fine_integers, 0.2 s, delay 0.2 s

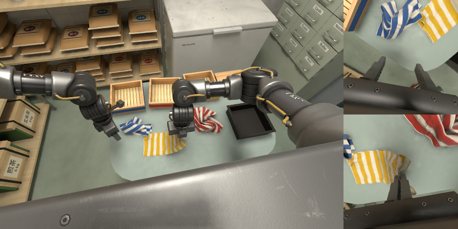R 386 -101 107, -1 1 -100, 0 -100 -1, 3. L 440 191 150, 0 0 -100, -91 -42 0, 70. Camera 115 -12 808, 48 -9 -87, -18 -98 0
38632,-10121,10700,-31351,37,82,331,44047,19059,15045,-26476,16903,-73,6957

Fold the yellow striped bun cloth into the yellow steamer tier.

39088,-9998,12402,-31322,-1468,99,4,44051,19068,15033,-26477,16904,-72,6957
